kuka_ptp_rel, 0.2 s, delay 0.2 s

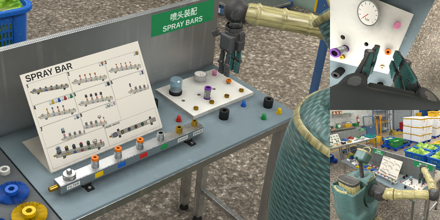R joints 97 67 91 104 -86 -96 45, 709 -428 83, 0 0 -100, -14 -99 0, 38. Torso joints 506. Base. Camera -344 1092 1050, 56 -63 -54, -72 -69 4

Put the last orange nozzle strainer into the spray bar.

PTP_REL {A1 -0.07, A2 0.10, A3 -0.12, A4 -0.01, A5 -0.07, A6 0.18, A7 -0.11}
